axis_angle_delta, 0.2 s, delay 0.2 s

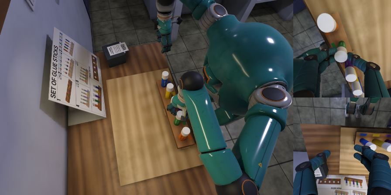R 345 -193 212, 0 1 -100, -11 99 1, 59, tips 0 -39 145, 12 37 146, -12 38 146. L 355 150 134, -1 2 -100, 91 -41 -1, 22, tips 0 19 144, 12 -20 146, -12 -19 146. Base. Camera 545 392 780, -9 -48 -87, -98 22 -1

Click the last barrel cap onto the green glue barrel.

right position: 0.1 0.0 -0.1; rotation: -0.49 0.87 -0.05 0.1; gripper: 6.0; thumb: 0.0 0.0 0.0; index: 0.0 0.0 0.0; middle: 0.0 0.0 0.0
left position: 0.0 0.1 0.1; rotation: 0.30 0.93 -0.21 0.3; gripper: 0.7; thumb: 0.0 -1.7 -0.7; index: 0.0 1.4 -0.4; middle: 0.0 1.4 -0.4
